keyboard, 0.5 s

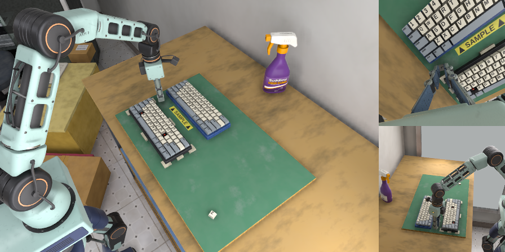R -178 746 781, 0 100 0, 21 0 -98, 15. Base. Camera 1754, -6 77 63, 100 8 0

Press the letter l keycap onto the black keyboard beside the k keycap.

> d1 r23 s11 q6 x1
